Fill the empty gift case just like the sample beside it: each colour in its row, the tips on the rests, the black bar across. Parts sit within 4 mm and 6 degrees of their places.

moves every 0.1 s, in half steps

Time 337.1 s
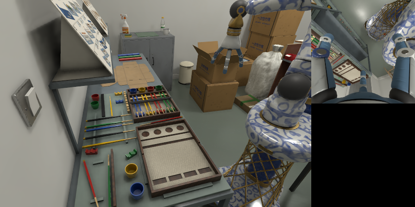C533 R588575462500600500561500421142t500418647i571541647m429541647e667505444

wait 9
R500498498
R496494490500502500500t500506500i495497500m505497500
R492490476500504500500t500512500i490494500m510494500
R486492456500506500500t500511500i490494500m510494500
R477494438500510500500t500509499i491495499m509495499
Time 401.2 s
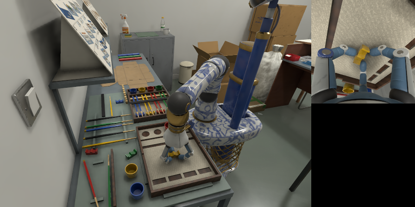C533 R518633364500600499524500403034t500475632i521513633m478513633e566564430

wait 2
Rt500506500i496497500m504497500
hold
Ri496497500m504497500
Rt500499500i499500500m501500500
Rt500500499i497498498m503499498
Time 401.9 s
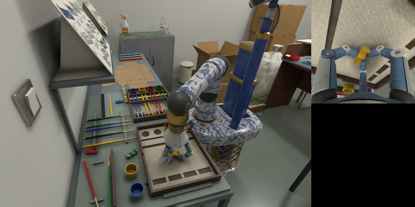C533 R518633364500600499524500403027t500478633i518511633m482511633e566564430

Rt500503497i495497496m505497496
Rt500505497i493496495m506496495
Ri495497497m505497497
Rt500505498i496496498m504496498
Rm503496499
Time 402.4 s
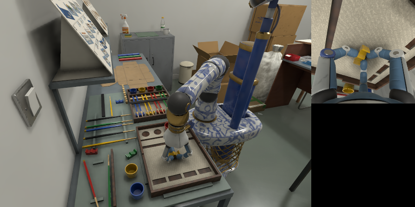C533 R518633364500600499524500403020t500479632i513510630m486510630e566564430

Rt500506498
Ri496496498m503496498
hold
R500494500
R500486500
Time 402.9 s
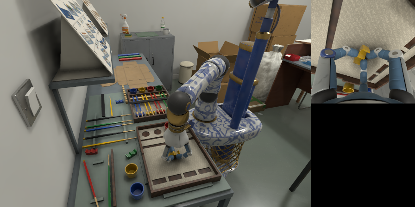C533 R518632364500600500523500403019t500480632i512510631m487509630e566564430

R500480492498500502500t500504498i499496498m501497499
R500482480496500502500i500497499
R500488460494500502500i501497499m500497499
R498490440490500506500t500503498
R499494430486498508500m499498500
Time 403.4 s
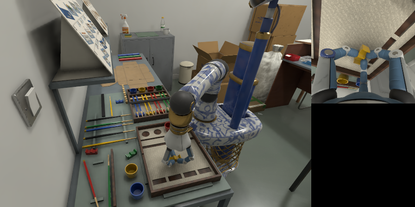C533 R518628353496600494524495403019t500479632i513510631m488509630e565567426

R499498430486498506500
R498504440488498504500t500503499
R498510458492500504500i500498499m500498499
R500512476494500502500
R502512490
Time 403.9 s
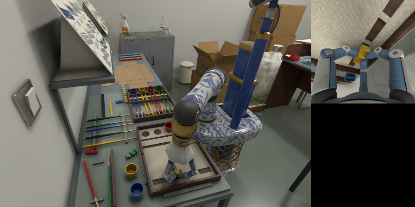C533 R517631341493599486525488404019t500479632i513509631m487510630e562574420

R500506498t500504498i499498499
R500500500498500502500t500505498i498497499m502497499
hold
R500500500500500500500t500505498
hold
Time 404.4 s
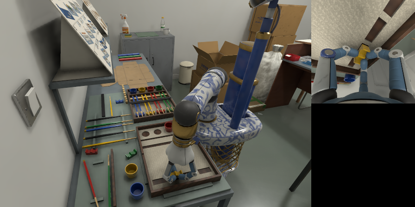C533 R517631340492599485525488404019t500479633i513510631m488510631e563574420

Rt500504498i499497499m500497499
Ri500498500m499498500
Rt500503499i501498500
hold
Rm498498500
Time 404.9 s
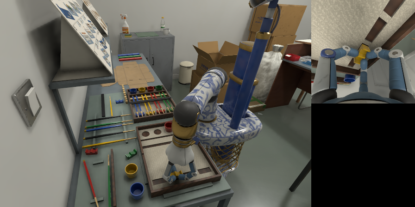C533 R517631340492599485525488404019t500479633i513510631m487510631e563574420

Rt500502499i501498500m498499500
Ri502499500
hold
R498498500494500498500i501498500
R496500498482498496500t500503499i500498500m500498500e508472522
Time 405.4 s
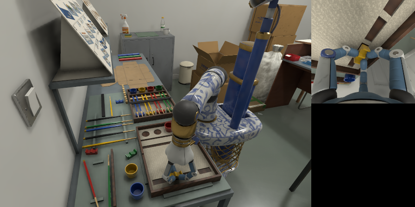C533 R517631340493598484525486404020t500479633i514510632m486510631e563573421

R496502500480498496500i499498499m501498499
R498502500t500503498
R502502502498500498500
R506502506
R504502508m500498500
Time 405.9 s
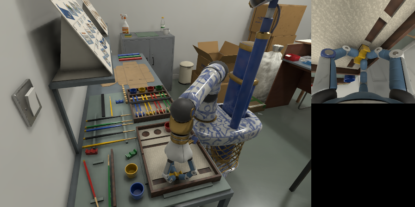C533 R517632341496597475526477406020t500480633i513510631m487510631e564569425

Ri499497499
R500500500t500504498m501497499
R500500500t500504499
R500502500
hold
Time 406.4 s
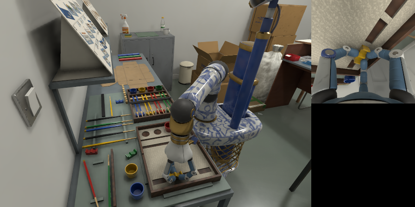C533 R517632341496597475526477406020t500480633i513510631m487510631e564569425

Rt500503499i500497500m500498500
hold
Rt500502499i501498500m499498500
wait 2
Rm498499500
Ri501499500
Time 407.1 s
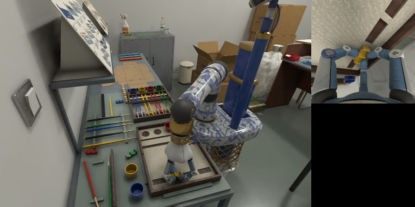C533 R517632341496597475526477406020t500480633i513510632m486510632e564569425

hold
Rt500501499
hold
Ri502499500
Rt500498500i505501501m495501501
Rt500494501i509503501m491503501
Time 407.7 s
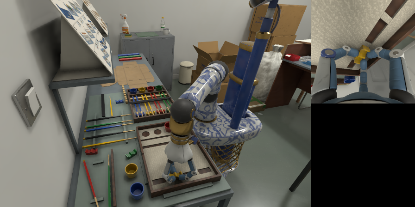C533 R517632341496597475526477406022t500479633i515510632m485510632e564569425

Rt500493501i510504501m491504501
Rt500493500i508503500m492503500
Rt500494500i504502500m496502500
Rm499501500
Rt500497499
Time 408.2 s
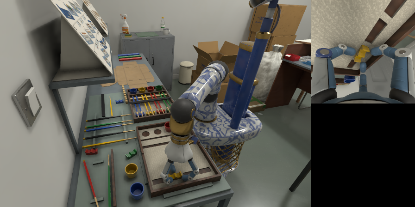C533 R517632341496597475526477406041t500471632i524514633m476514633e564569425

hold
Rt500498500
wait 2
R500496498t500500501
R502492498
R502486498t500502501
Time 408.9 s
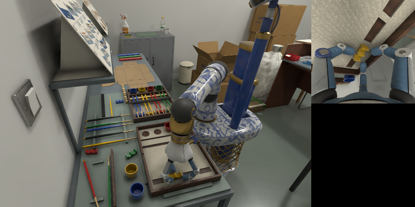C533 R518631340496597475526477406042t500470633i524514633m476514633e564569425

R500484500t500502500
R500486500
R500486500
hold
hold
